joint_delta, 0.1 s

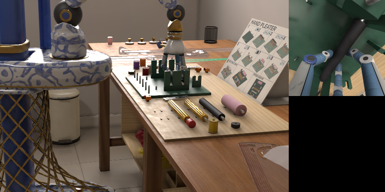R joints 2 33 2 113 -7 33 -5, 486 -12 855, 1 -5 -100, 98 20 0, 36, tips 0 -18 149, 23 18 151, -24 20 153. Torso joints 535. Base. Camera 325 -1908 1338, 2 96 -29, 100 -2 2

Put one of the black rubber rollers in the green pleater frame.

R501488501500501512498502t500498499i502501499m498500499 B500500500
